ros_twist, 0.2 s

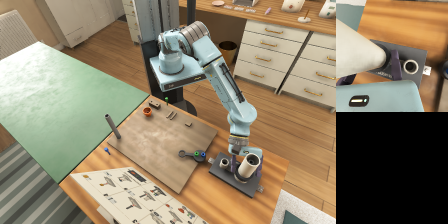R 807 -12 64, 67 -41 -62, -52 -85 0, 72. Camera 978 -269 701, -62 14 -77, 31 95 -8

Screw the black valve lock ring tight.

twist: {linear: {x: 0.044, y: -0.021, z: 0.002}, angular: {x: -0.01, y: -0.01, z: 1.59}}
gripper: {position: 0.072}
